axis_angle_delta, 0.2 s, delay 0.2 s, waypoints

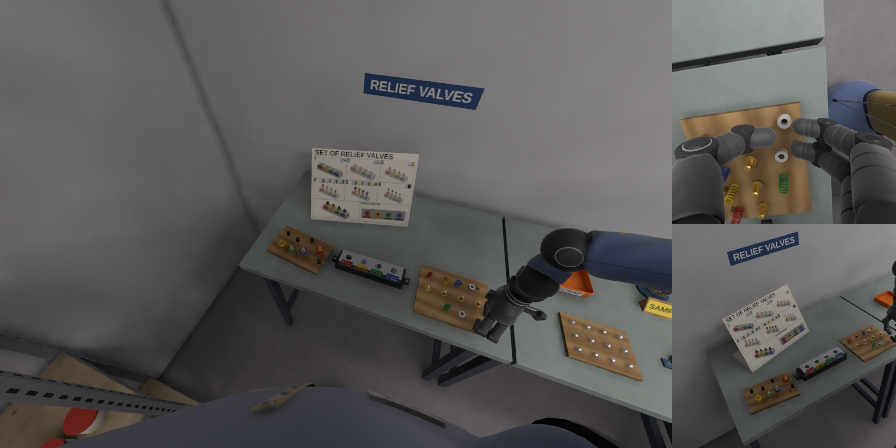R 444 -418 49, 0 0 -100, -90 44 0, 17, tips 0 -21 158, 15 19 160, -15 19 160. Base. Camera 130 -1 830, 64 8 -77, 12 -99 -1

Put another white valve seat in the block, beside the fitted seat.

position: -0.1 -0.5 -0.1; rotation: -0.11 -0.86 -0.50 0.6; gripper: 1.7; thumb: 0.0 0.0 0.0; index: 0.0 0.0 0.0; middle: 0.0 0.0 0.0
base: 0.0 0.0 0.0
